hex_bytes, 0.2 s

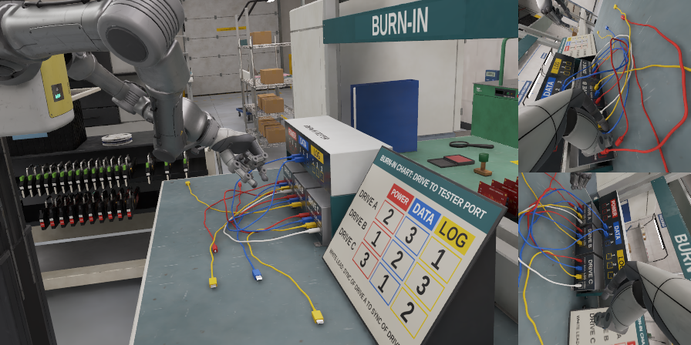R -26 311 1022, 52 79 -31, 59 -7 80, 15, tips 15 28 134, 17 72 136, 7 47 80, -11 44 71. L -69 435 1493, 51 82 27, -47 0 88, 0, tips 17 -40 133, 17 -63 135, 7 -47 80, -11 -43 71. Base. Camera 523, -2 28 96, 100 7 0

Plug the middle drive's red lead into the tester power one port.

71E6958B88DD84186ADA580080080080080080080080080080080080085975B89B828810839F1C800800800800800800800800800800800800800800800
